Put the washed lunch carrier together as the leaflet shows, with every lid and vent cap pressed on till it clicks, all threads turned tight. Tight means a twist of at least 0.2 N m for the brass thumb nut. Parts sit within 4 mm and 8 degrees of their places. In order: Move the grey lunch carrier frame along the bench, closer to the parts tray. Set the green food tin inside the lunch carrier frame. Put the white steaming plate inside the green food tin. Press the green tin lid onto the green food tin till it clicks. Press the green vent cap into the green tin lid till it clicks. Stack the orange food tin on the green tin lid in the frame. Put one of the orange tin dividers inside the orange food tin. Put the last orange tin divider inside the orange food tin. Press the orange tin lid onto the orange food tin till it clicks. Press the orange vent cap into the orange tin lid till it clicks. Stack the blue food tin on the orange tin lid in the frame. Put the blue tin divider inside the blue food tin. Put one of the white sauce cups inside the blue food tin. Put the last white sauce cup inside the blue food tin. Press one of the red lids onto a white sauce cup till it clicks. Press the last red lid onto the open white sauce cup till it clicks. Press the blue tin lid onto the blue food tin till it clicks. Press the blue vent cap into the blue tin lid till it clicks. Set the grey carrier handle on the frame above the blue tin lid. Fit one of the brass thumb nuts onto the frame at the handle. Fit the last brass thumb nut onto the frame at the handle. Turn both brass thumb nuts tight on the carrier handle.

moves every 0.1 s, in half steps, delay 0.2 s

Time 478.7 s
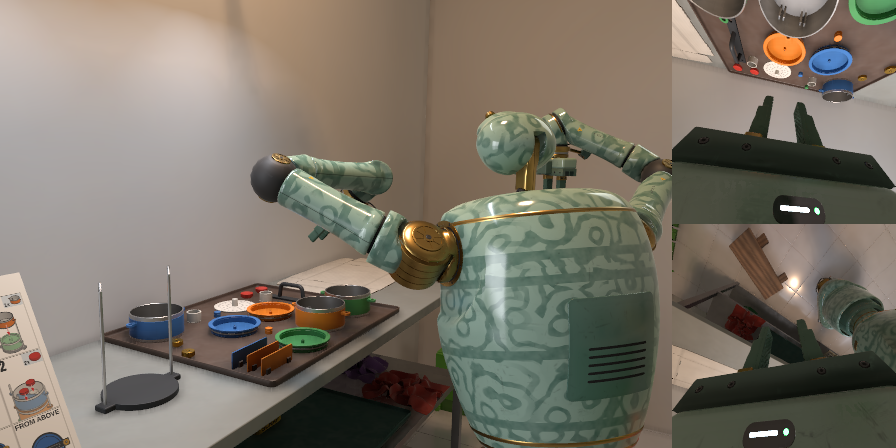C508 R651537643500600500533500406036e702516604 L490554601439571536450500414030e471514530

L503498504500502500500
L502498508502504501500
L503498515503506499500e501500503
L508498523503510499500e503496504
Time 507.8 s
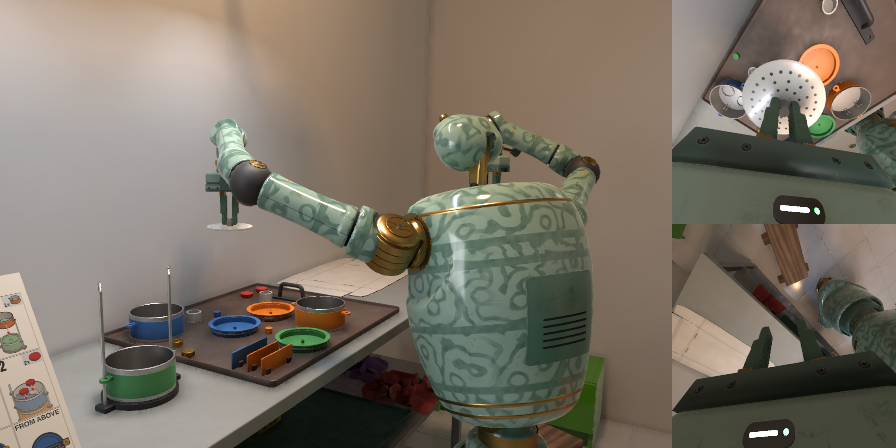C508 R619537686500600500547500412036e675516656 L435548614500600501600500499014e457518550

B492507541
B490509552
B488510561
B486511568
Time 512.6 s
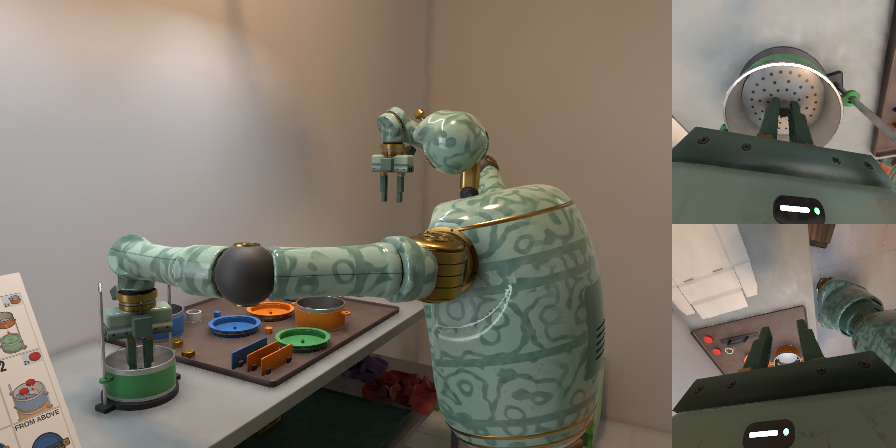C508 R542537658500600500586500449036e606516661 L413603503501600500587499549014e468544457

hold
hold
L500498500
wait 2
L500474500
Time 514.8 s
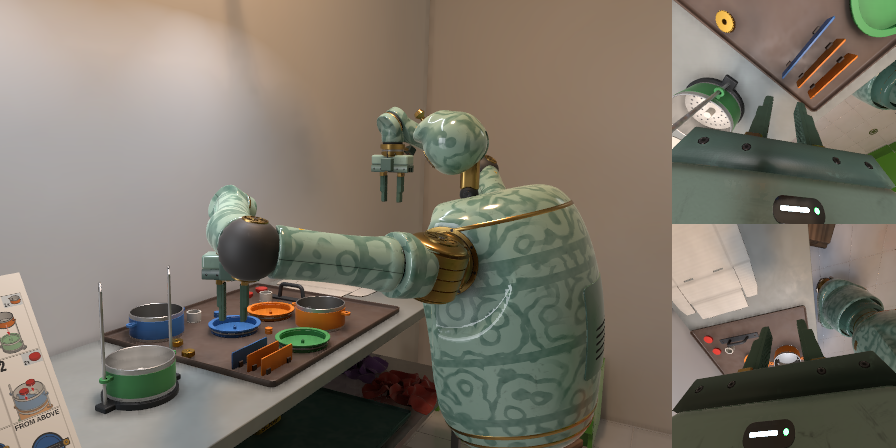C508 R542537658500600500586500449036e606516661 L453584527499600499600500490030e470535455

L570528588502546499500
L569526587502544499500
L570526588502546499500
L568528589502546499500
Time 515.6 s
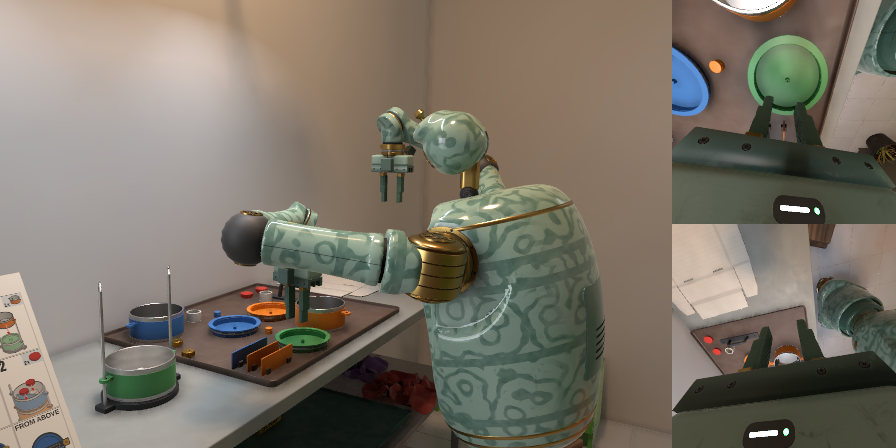C508 R542537658500600500586500449036e606516661 L482596565499600499572500431030e464537493

hold
L503500501
hold
hold
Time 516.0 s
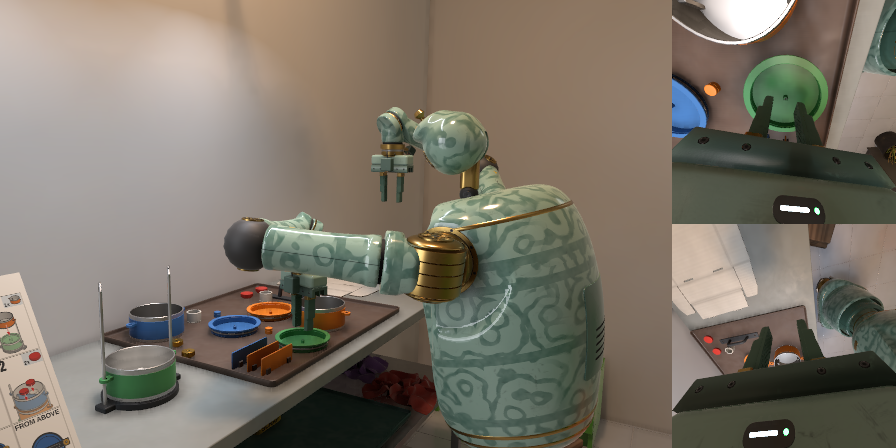C508 R542537658500600500586500449036e606516661 L484601567499600500569500428030e464541498

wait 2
L502516495499500498500
L501534491
L501538493
L501532497
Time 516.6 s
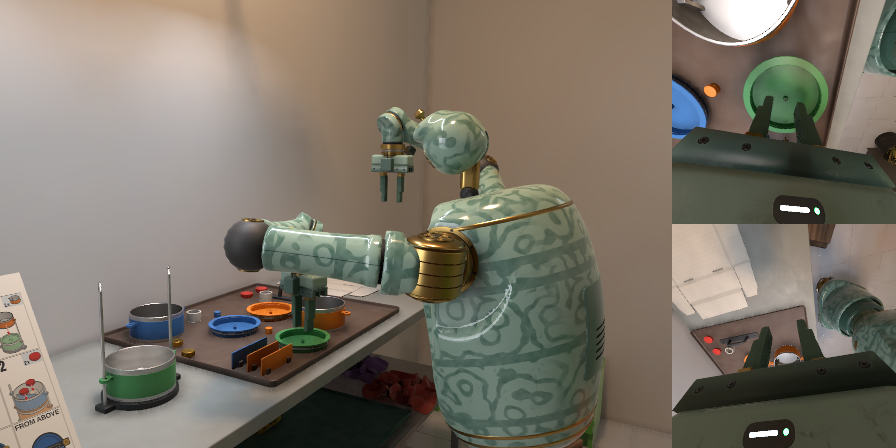C508 R542537658500600500586500449036e606516661 L484602567500600500569500428030e464542497

L502520499
hold
hold
L499500498500500500470
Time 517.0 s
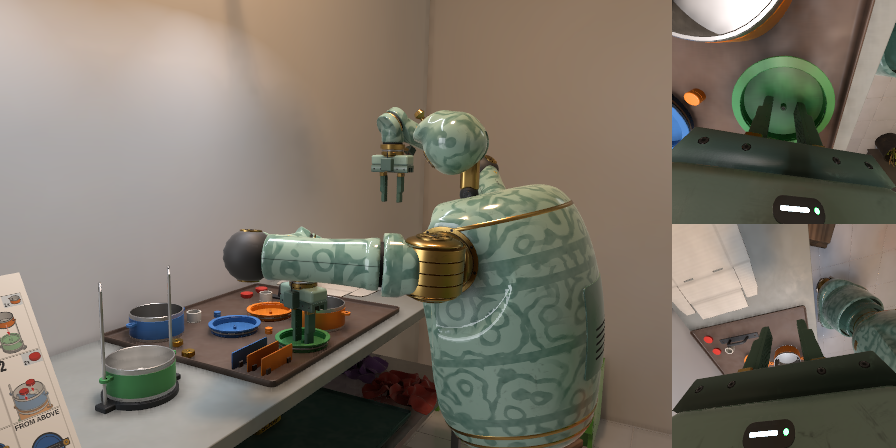C508 R542537658500600500586500449036e606516661 L484609566500600500569499428030e464546497

hold
hold
hold
hold
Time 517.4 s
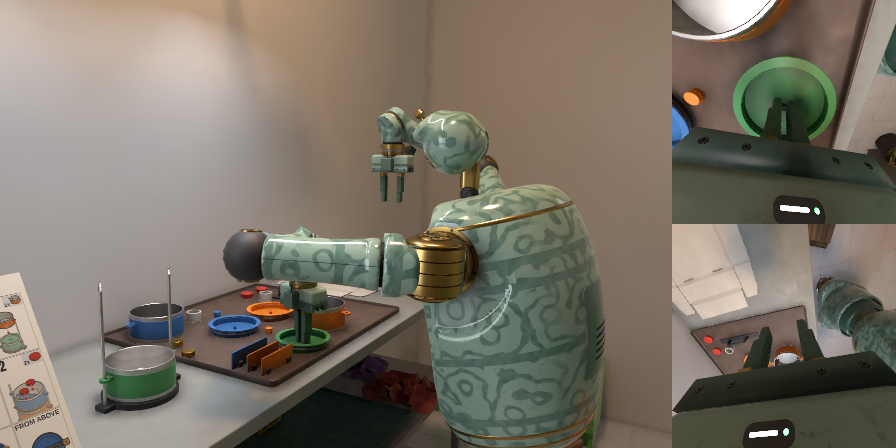C508 R542537658500600500586500449036e606516661 L484609566500600500569500428007e464546497

hold
L500474500
L498448494500498500500
L490424480500492500500
L480414465500482500500
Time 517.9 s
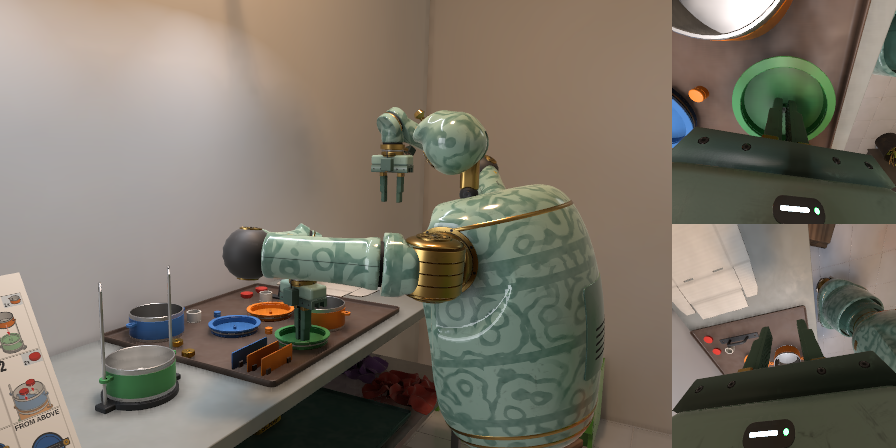C508 R542537658500600500586500449036e606516661 L484605566500600500569500428007e464544497

L470420445500468500500
L460432432500456500500
L454440423500452500500
L453446420500450500500
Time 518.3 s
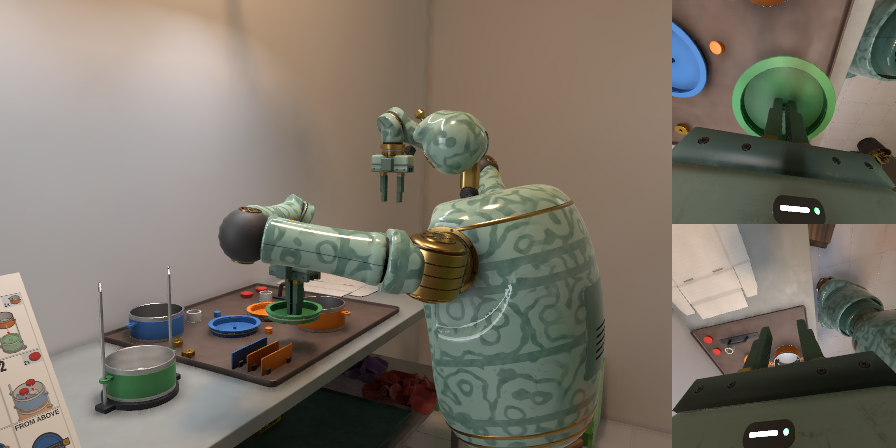C508 R542537658500600500586500449036e606516661 L478588557500600501581500442007e464535487

L453448420498452501500
L453448420498452501500
L452446418498452501500
L452448418498452501500
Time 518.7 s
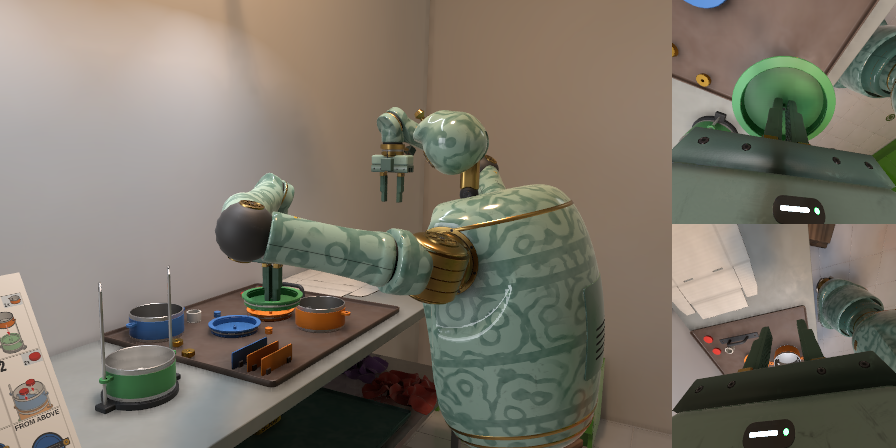C508 R542537658500600500586500449036e606516661 L468576539500600501597500475007e467531469

L452448418498452501500
L452448418497452499500
L450446419498452501500
L450448419498452501500
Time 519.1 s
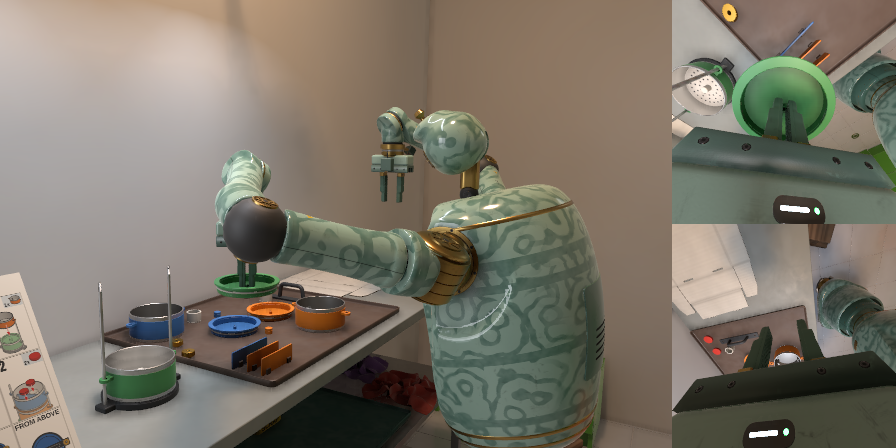C508 R542537658500600500586500449036e606516661 L458565522500600501599500511007e472528454

L453448420498452501500
L451448420498450501500
L444450423498448501500
L434460438498448501500
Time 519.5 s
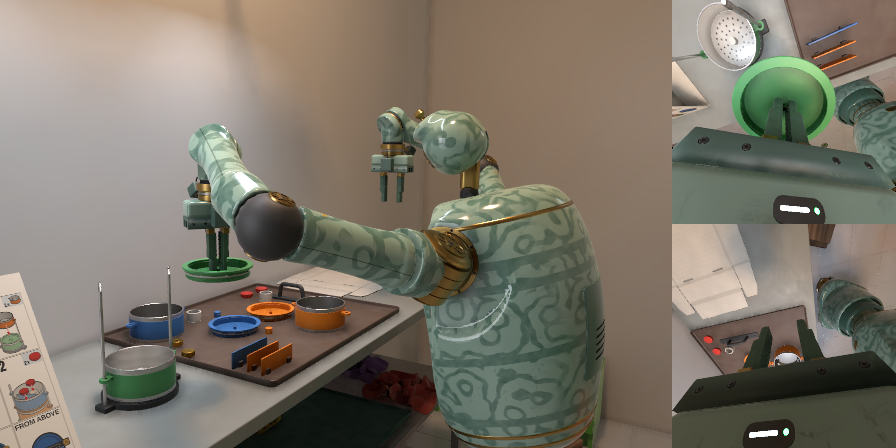C508 R542537658500600500586500449036e606516661 L447553504500600501589499546007e478525445

L420480472498466501500
L414500506496486501500
L431510521
L454512520
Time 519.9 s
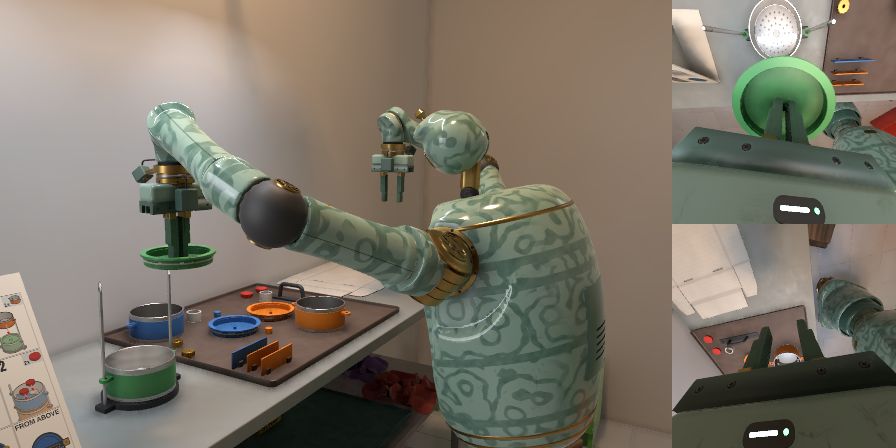C508 R542537658500600500586500449036e606516661 L432547494501600501571499570007e479521445

L477506511
L493502503
hold
hold
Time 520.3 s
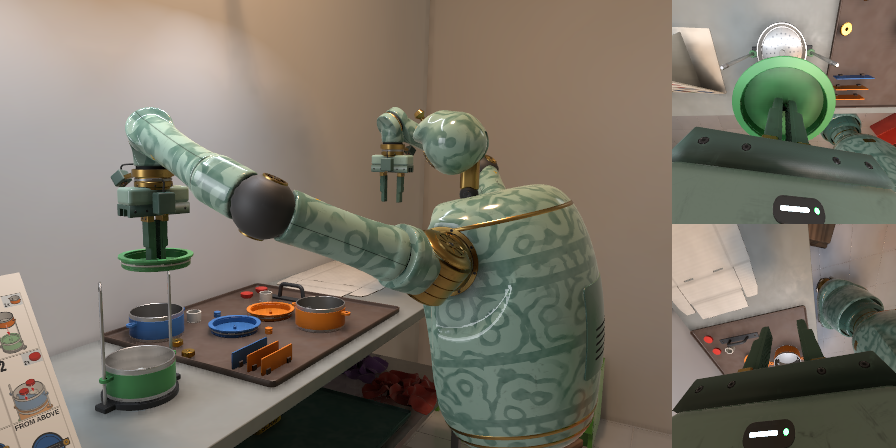C508 R542537658500600500586500449036e606516661 L423549498500600500571500571007e475519454

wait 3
L481498507
L464504517
L457530521502502499500
L456556520
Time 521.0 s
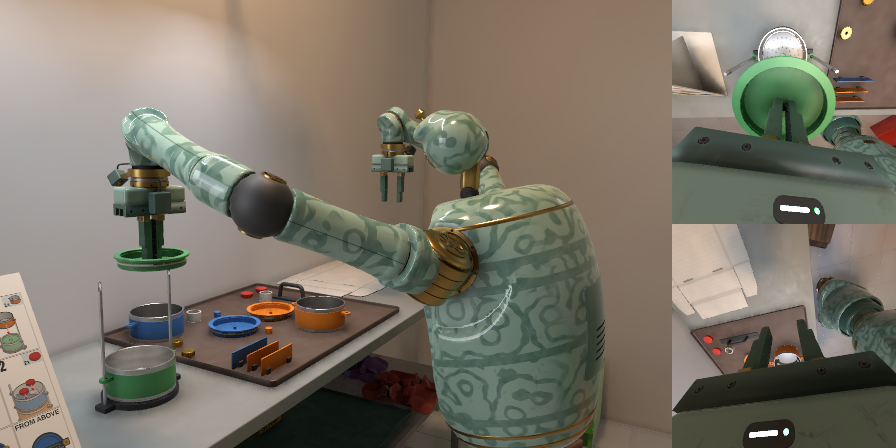C508 R542537658500600500586500449036e606516661 L420549499500600500571500571007e474519456

L472576511
L493588503
L501594497
L502592499
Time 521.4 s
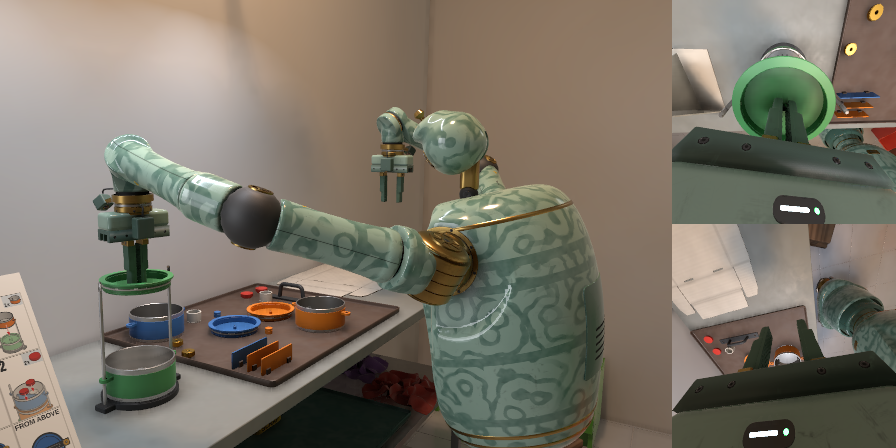C508 R542537658500600500586500449036e606516661 L413562503501600501571499570007e470524463

L502588499
L502578499
L502554499
L502530499
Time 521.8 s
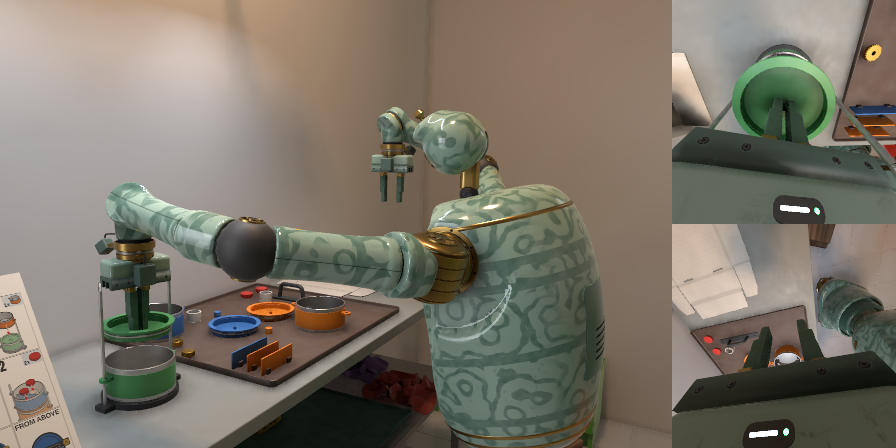C508 R542537658500600500586500449036e606516661 L413583503501600501571499570007e469535458

L502512499
hold
hold
hold
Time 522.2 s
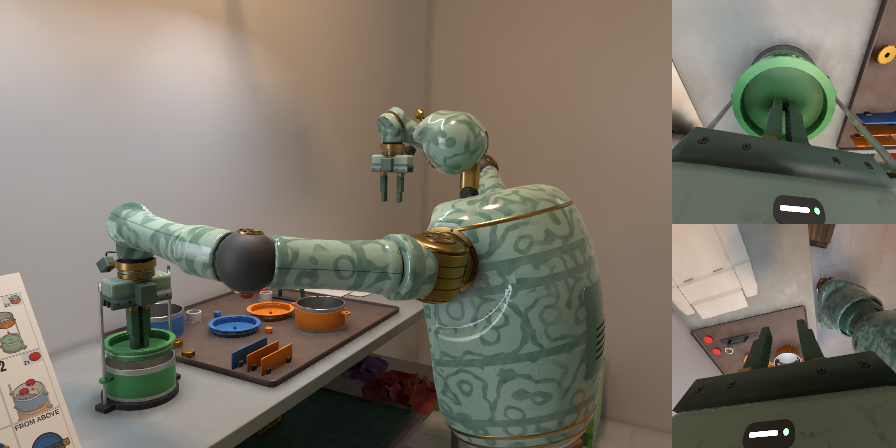C508 R542537658500600500586500449036e606516661 L413589503501600501571499570007e469540457

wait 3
L500512500498502501500
L500526500
L500530500
L501524497
L502520499
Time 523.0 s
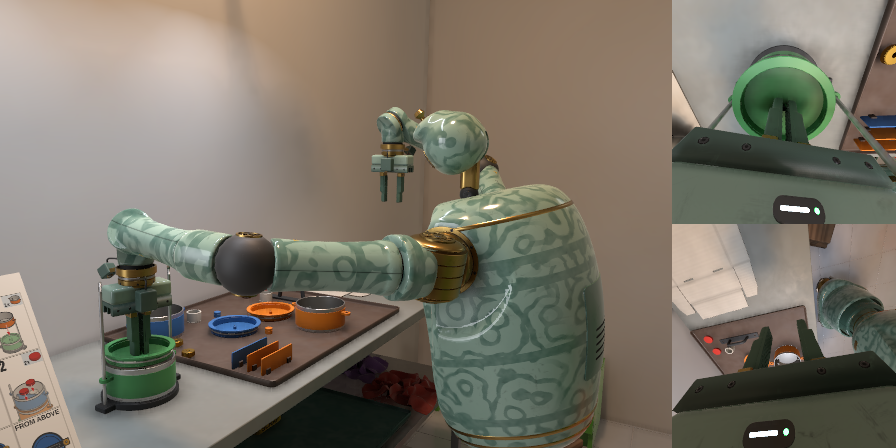C508 R542537658500600500586500449036e606516661 L413593503500600500572500570007e469541457

L502518499
L502520499
L502528499
hold
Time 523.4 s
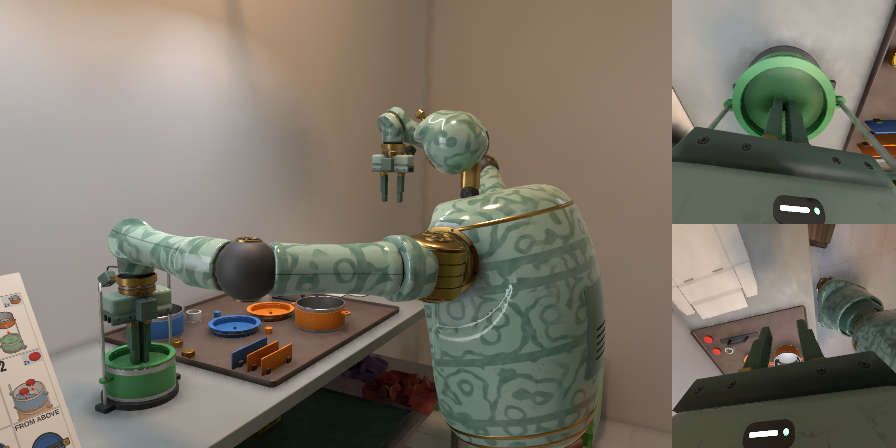C508 R542537658500600500586500449036e606516661 L413596503500600500572500570007e469543456

L502528499
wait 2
L502514499
L502504499499500498517
L502500499
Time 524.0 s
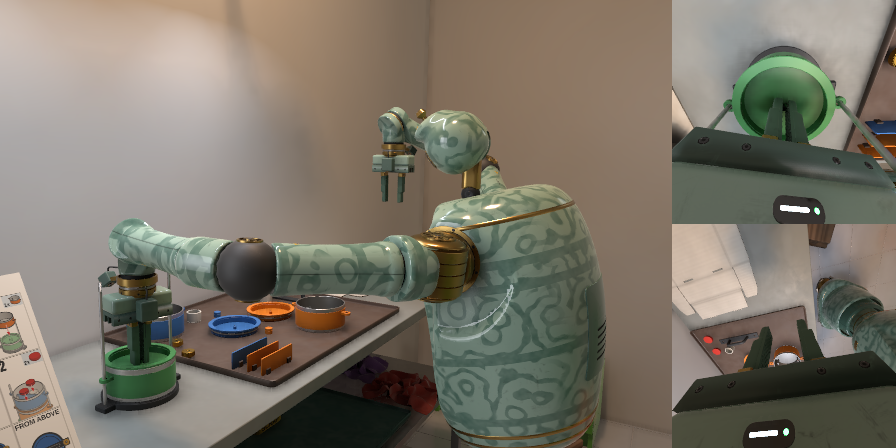C508 R542537658500600500586500449036e606516661 L413596503499600501572500570007e469543456

hold
hold
hold
hold
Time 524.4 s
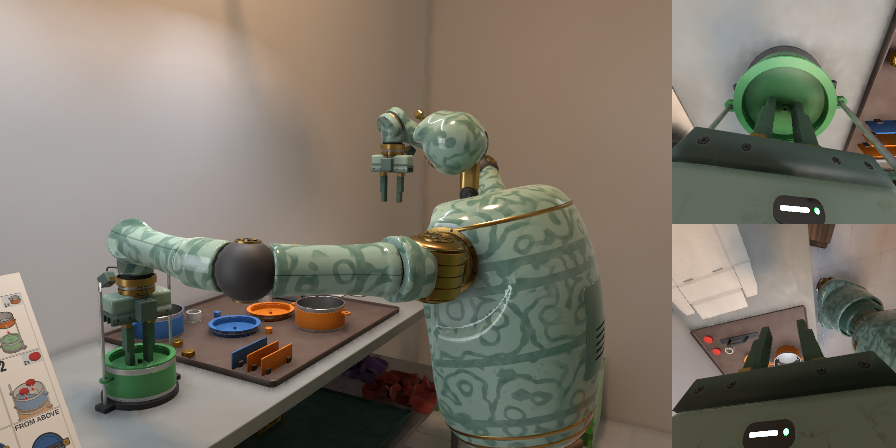C508 R542537658500600500586500449036e606516661 L413596503500600500572500570023e469543456

L501484502
L501464502
L502438499
L501418497
L499408498
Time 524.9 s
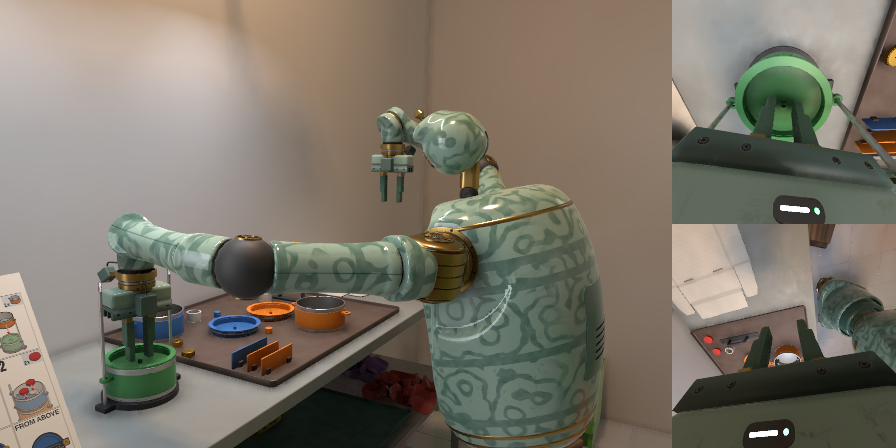C508 R542537658500600500586500449036e606516661 L413593503500600500572500570024e469541457

L500402500
L500402500
L500404500
L502410499
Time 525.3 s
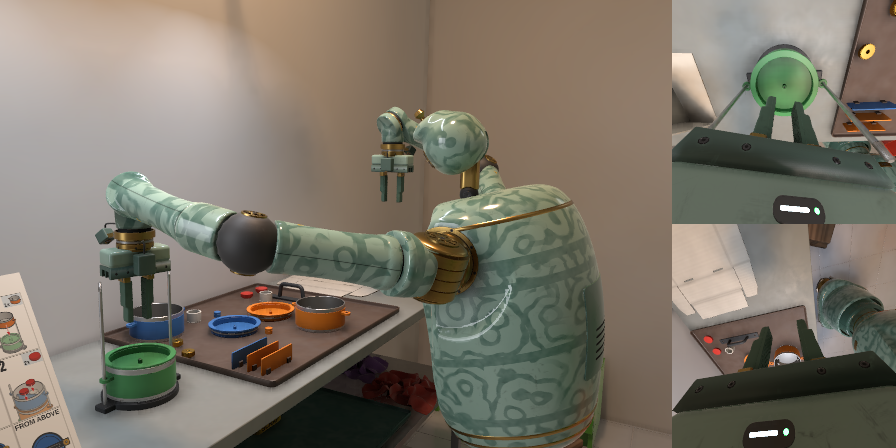C508 R542537658500600500586500449036e606516661 L413573503500600501572500569024e469532459

L502422499
L500446500
L500468500
L499486498
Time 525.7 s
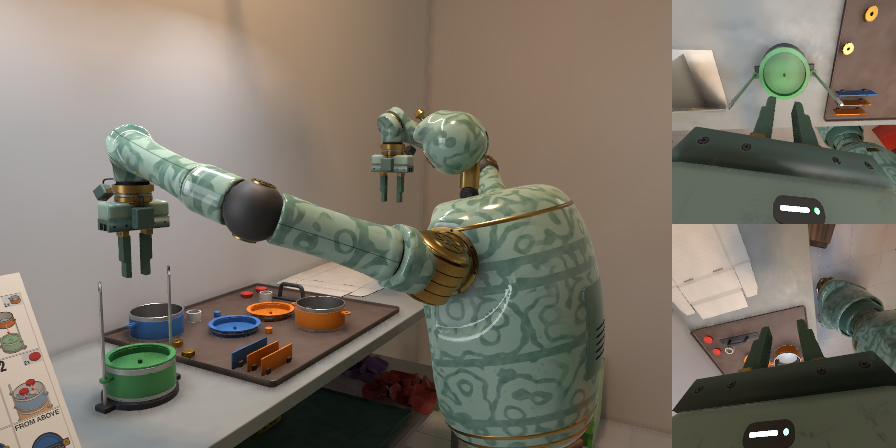C508 R542537658500600500586500449036e606516661 L413554503500600501572500569024e471521464

hold
L502500499
hold
hold
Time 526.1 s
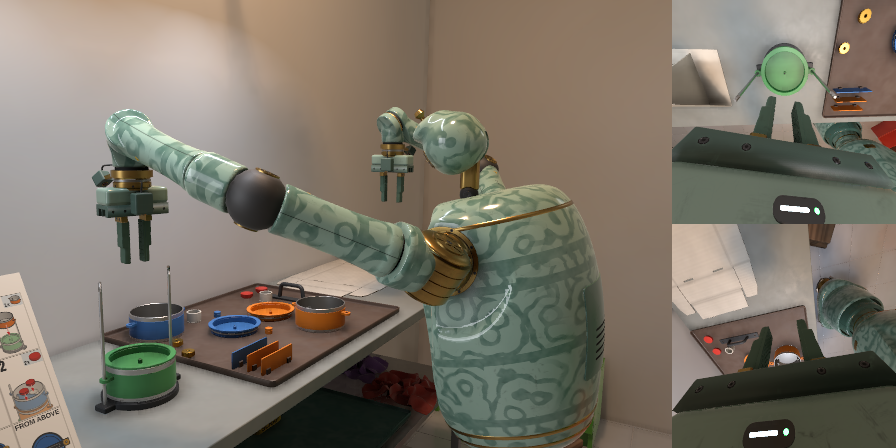C508 R542537658500600500586500449036e606516661 L413549503500600500572500569024e471518467

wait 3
L500502500
hold
hold
L502498499
hold
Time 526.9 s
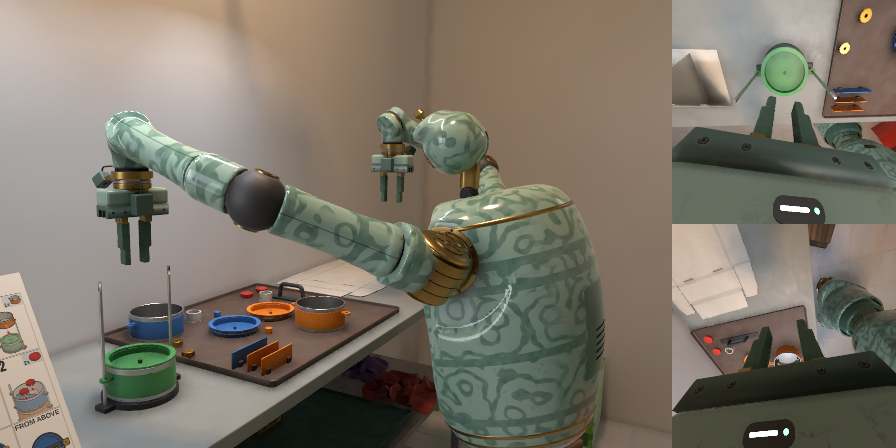C508 R542537658500600500586500449036e606516661 L413550503500600500572500569024e471518467

B501500497
B504499488
B509497476
B513495464
B516494455
B518494448
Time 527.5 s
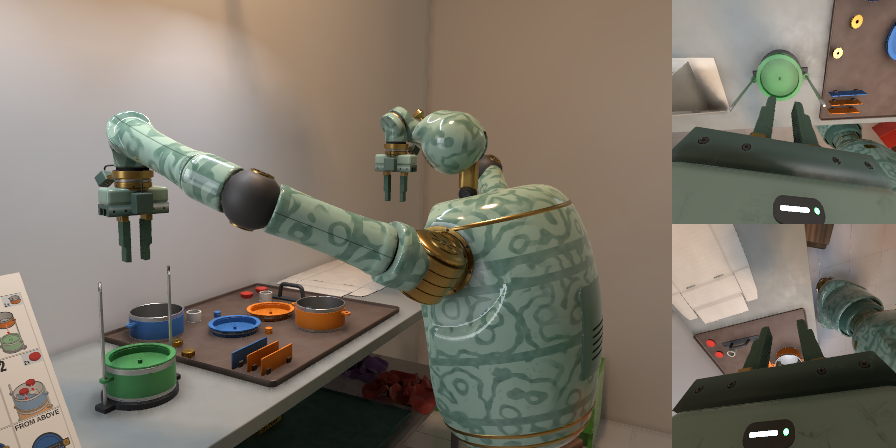C508 R546537661500600500584500446036e610516662 L411550511500600501575499567024e468518473

B519494445
B518493446
B517493449
B516494456
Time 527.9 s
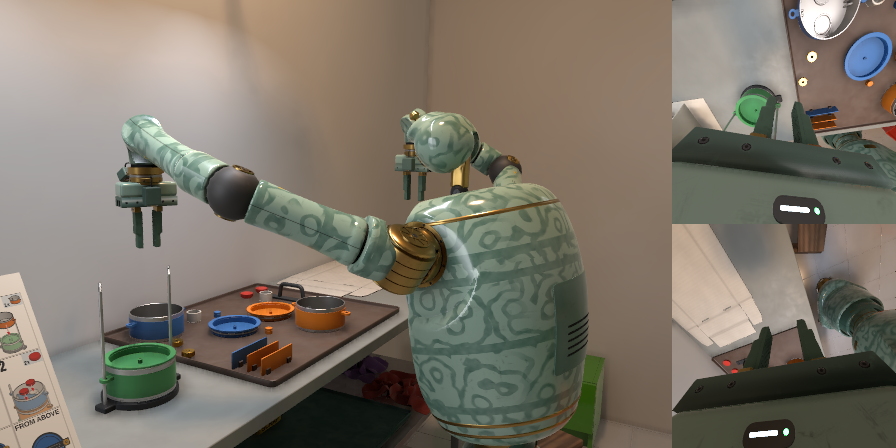C508 R562537674500600500575500434036e626516664 L406550546500600500584500555024e456518499

B513496465
B508498477
B503499489
hold
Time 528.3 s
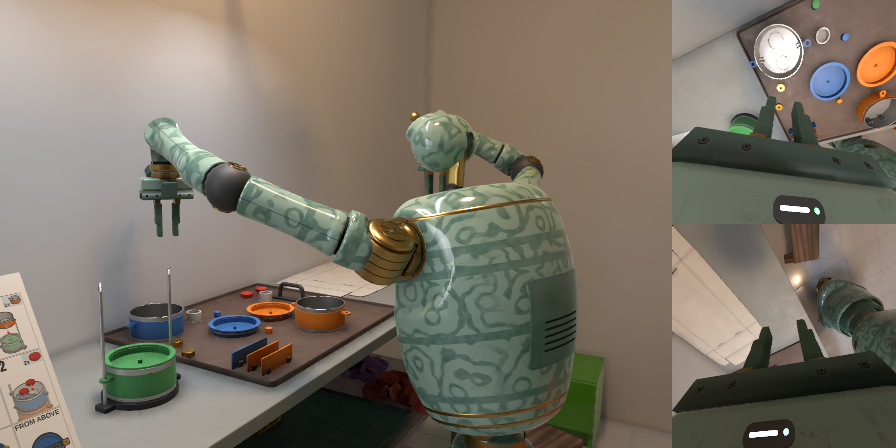C508 R579537683500600500565500424036e640516665 L406550578500600500590500543024e450518524

hold
hold
L500500500
hold
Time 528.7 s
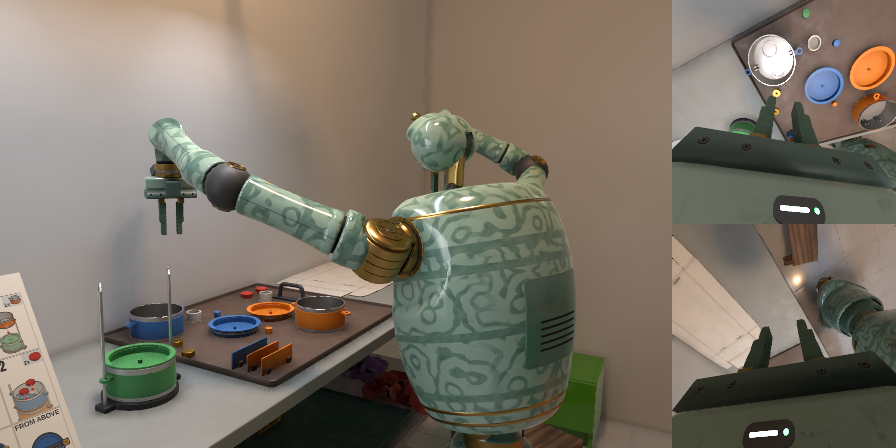C508 R581537684500600500564500423036e642516665 L407550581500600500591500541024e450518528

hold
L501504501500506500504
L501510507499514499500
L499522514496530498500
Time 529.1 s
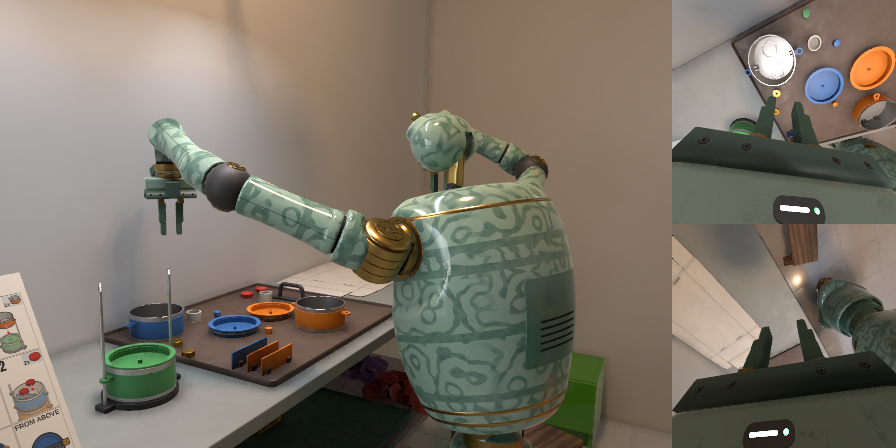C508 R581537684500600500564500423036e642516665 L407550581500600500592500540024e450518528

L497532521494544500500
L498538525493552498500
L498542528492556499500
L497544527493558501500
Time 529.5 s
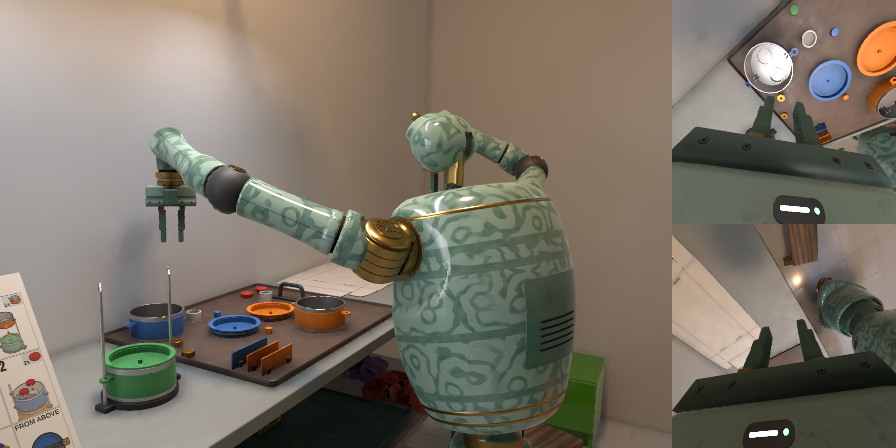C508 R581537684500600500564500423036e642516665 L406556585501600497599500515028e449520531

L497544527493558501500
L495544528491560502500
L495544531493558504500
L495544531494558502500
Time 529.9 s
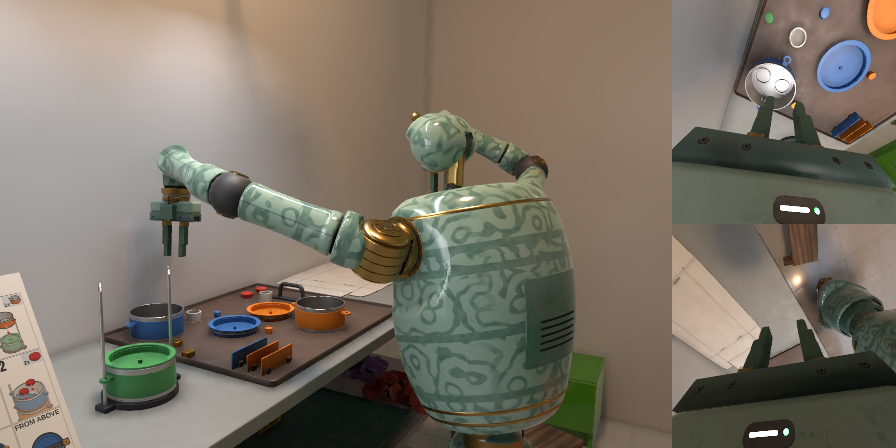C508 R581537684500600500564500423036e642516665 L406566592497600491596500471028e449523538

L494544529496560504500
L494544529494560505500
L495542531495558507500
L497544532495558507500
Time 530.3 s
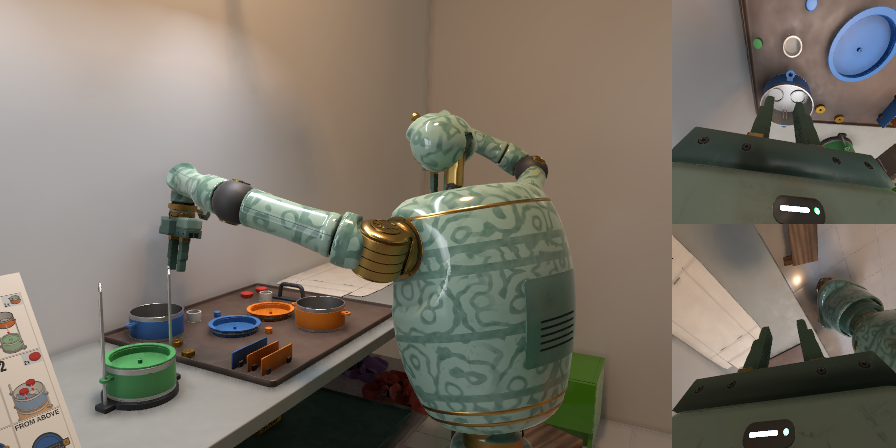C508 R581537684500600500564500423036e642516665 L404576599489599489572500431028e450527544

L497544532497558505500
L495542534498558507500
L494544532499560508500
L495544531499560508500
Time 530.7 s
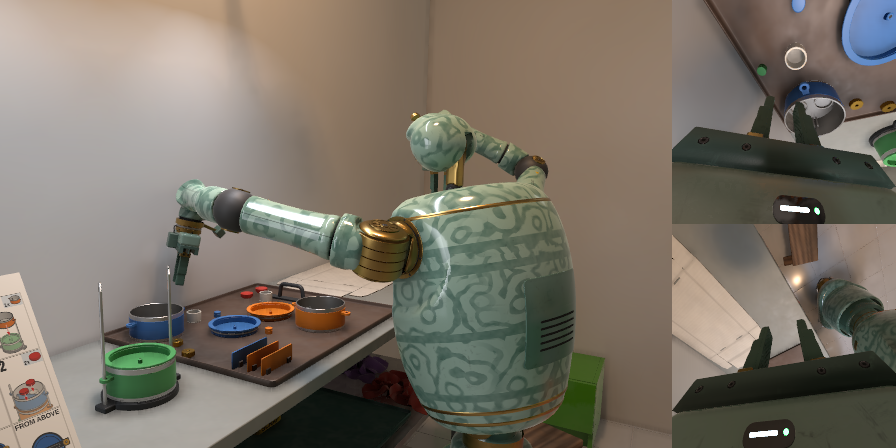C508 R581537684500600500564500423036e642516665 L403586606480598492535500407028e449532547

L495544528500554506500
L497546521501536504500
L499544511500516503500
L501526504501504501500
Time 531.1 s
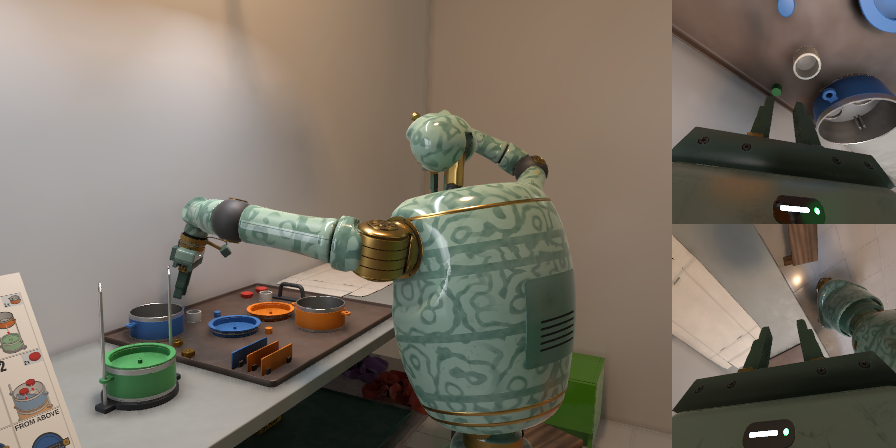C508 R581537684500600500564500423036e642516665 L402596613473596501494500400028e449537547

hold
L501498499500500500500
hold
hold
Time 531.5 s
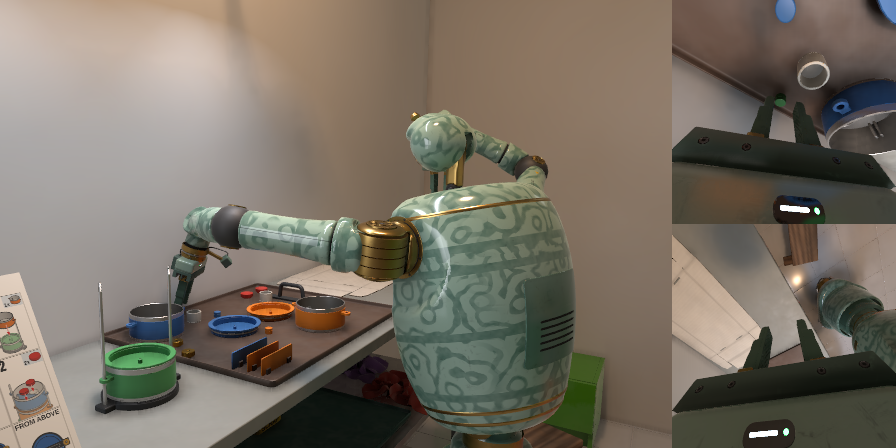C508 R581537684500600500564500423036e642516665 L402601614472596503490500401028e448541547

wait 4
L500496500
hold
hold
hold
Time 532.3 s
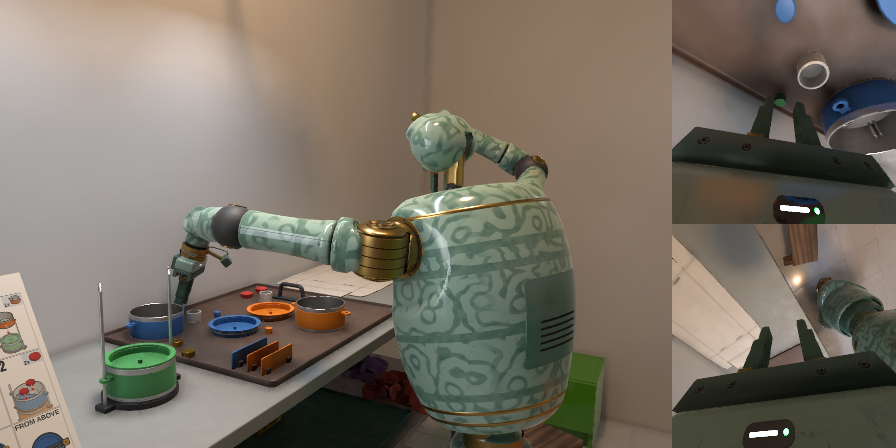C508 R581537684500600500564500423036e642516665 L402601614473596503490500401028e448540547

L487512503
L474524507501502501500
L481532506
L491530502
L499518499
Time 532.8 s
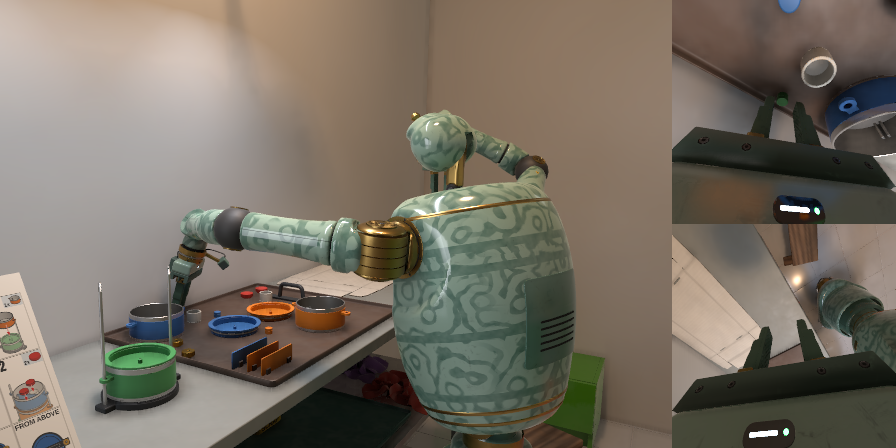C508 R581537684500600500564500423036e642516665 L399604615472596503489500401028e449543550

L500504500500500500500
hold
L501498499
L501498499500500500472
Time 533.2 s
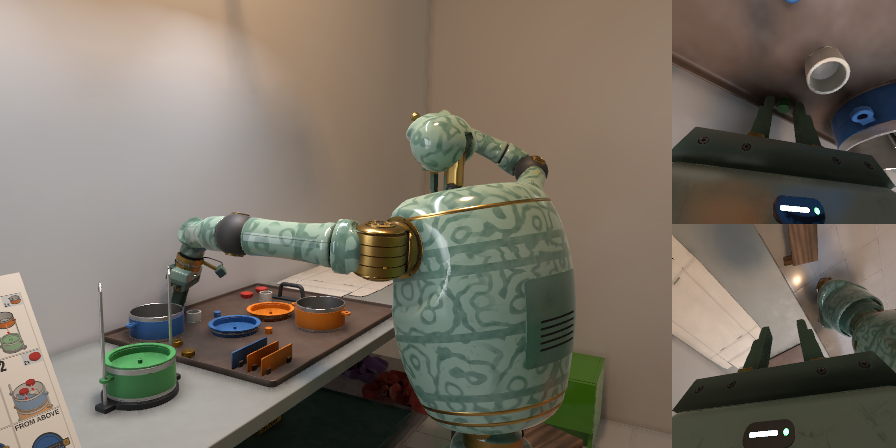C508 R581537684500600500564500423036e642516665 L398608615472596503489500401028e450545551

hold
hold
hold
hold
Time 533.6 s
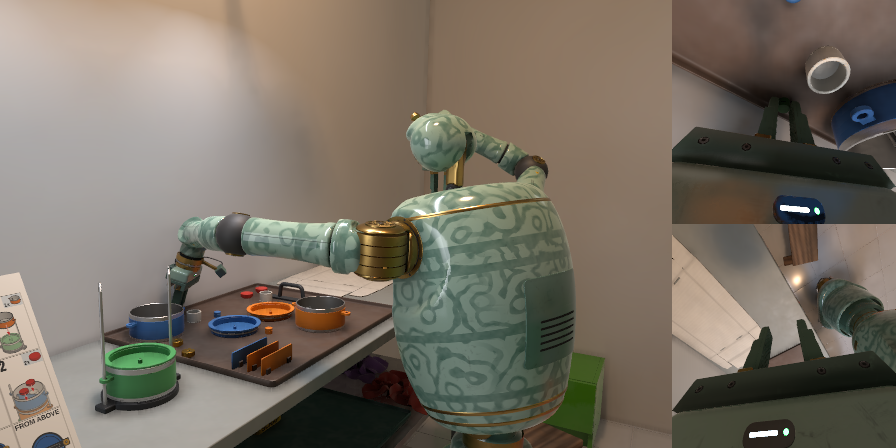C508 R581537684500600500564500423036e642516665 L398608615472596503489500401016e450545551

hold
L503474497
L509448495500496500500
L519434488500476500500
L531434483500452500500
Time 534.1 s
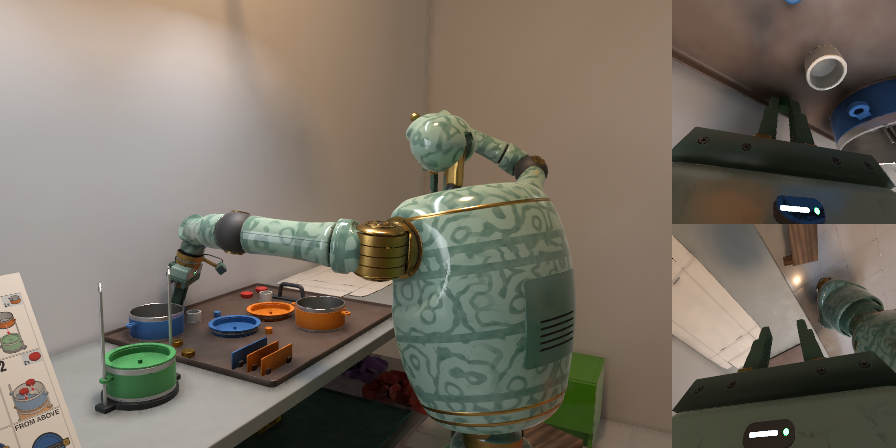C508 R581537684500600500564500423036e642516665 L398604615472596503489500401016e449544551

L539434481500440500500
L544436477500438500500
L547436477500436500500
L548436476500434500500e508466501
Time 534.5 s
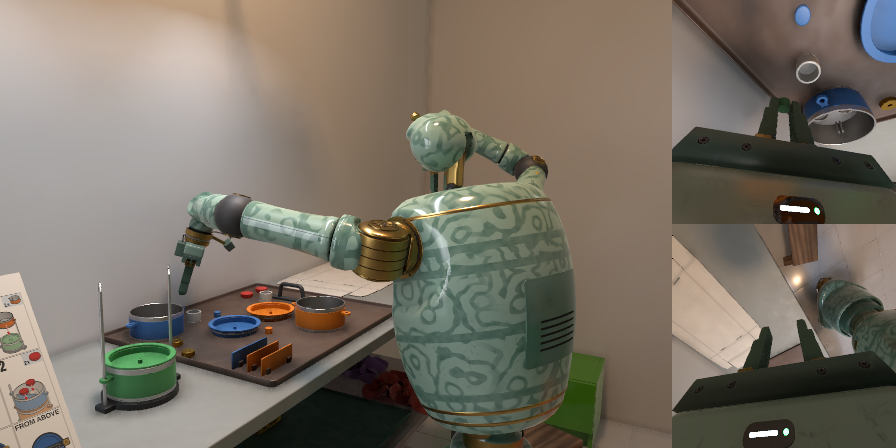C508 R581537684500600500564500423036e642516665 L405590612473596494525501403016e450535549

L550436477500436500500
L550436477500436500500
L550436477499436499500
L550436477500436497500
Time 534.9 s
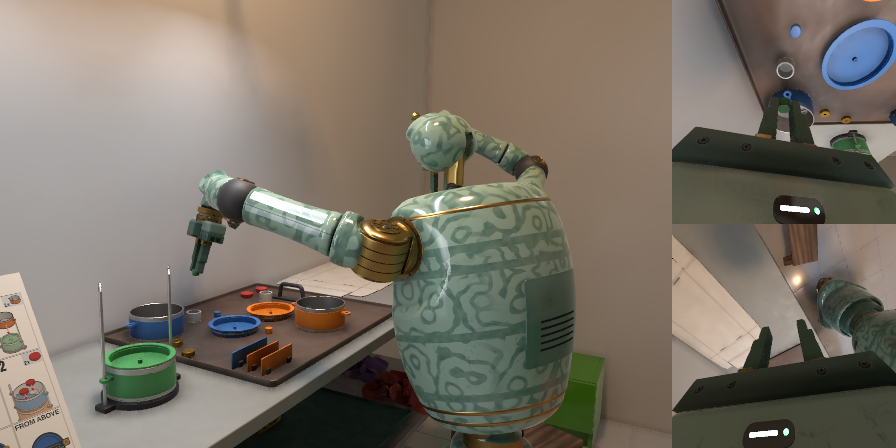C508 R581537684500600500564500423036e642516665 L416576607479596482567501426016e451527548

L549436480500436500500
L549438480500436500500
L549438480500436500500
L549438480500436500500
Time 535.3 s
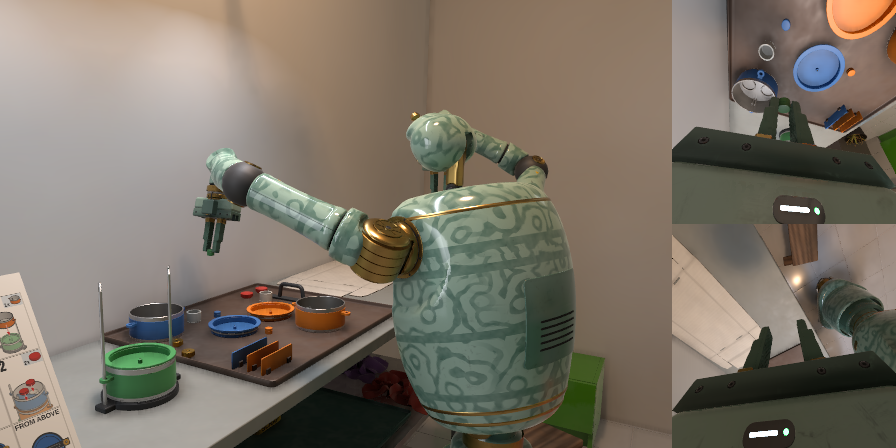C508 R581537684500600500564500423036e642516665 L426563602490596474594501466016e454518548

L542448484499448499500
L530460489500462497500
L519474494500474500500
L512486495500486500500
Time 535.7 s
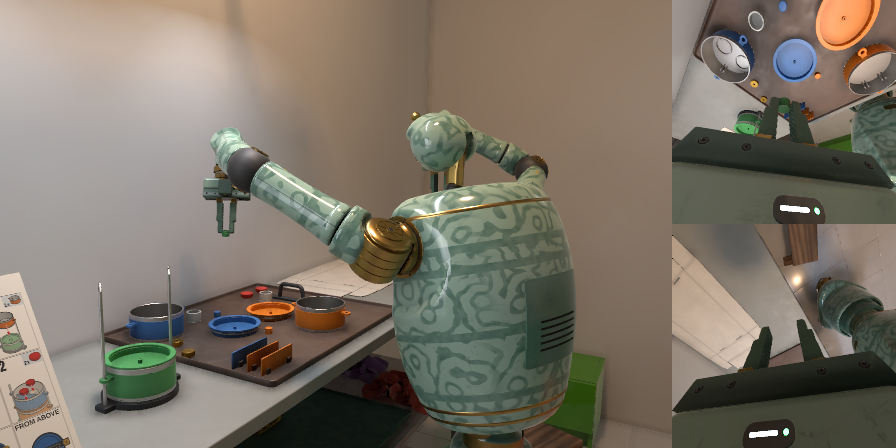C508 R581537684500600500564500423036e642516665 L436550598502596473600500508016e457511546

L506494498500494500500
hold
hold
hold
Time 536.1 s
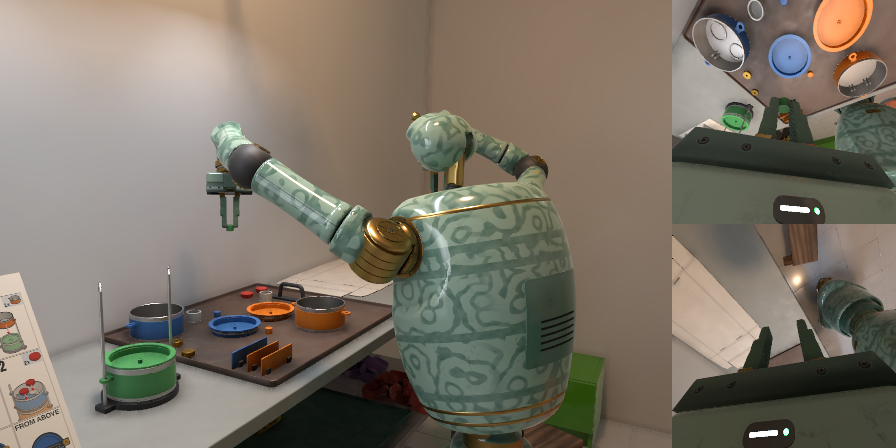C508 R581537684500600500564500423036e642516665 L438548598505596473598500518016e458509545

hold
B500501503
B501504514
B502509528
L496500495 B502513542
B503517554
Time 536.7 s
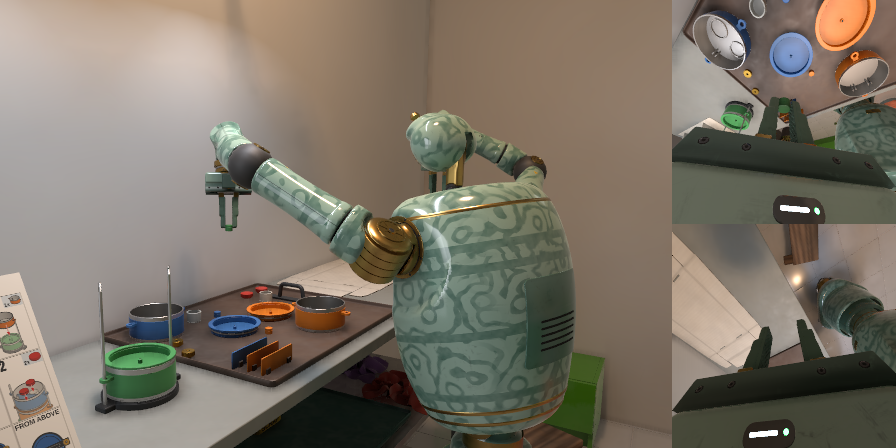C508 R578537684500600500565500424036e640516665 L437548595505596473598501519016e457509543

B503519562
B503521567
B503522570
B503522570
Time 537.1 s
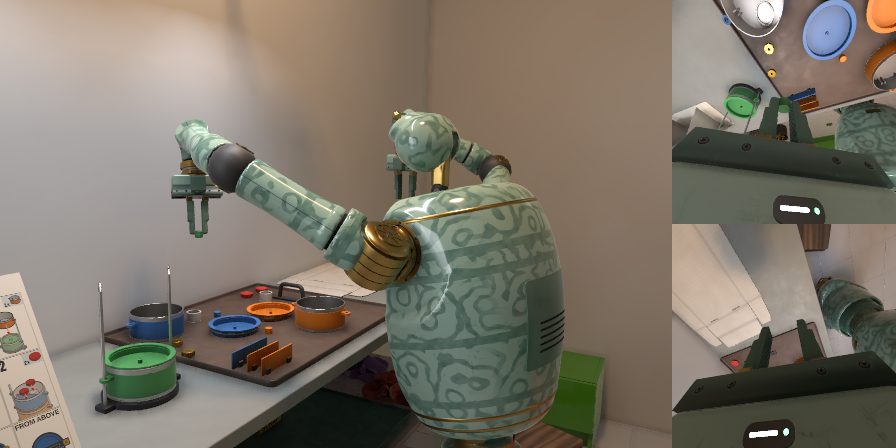C508 R549537677500600500576500435036e613516668 L423548567509596474594500535016e452509518

B503520567
B503518558
B502515549
B502511537
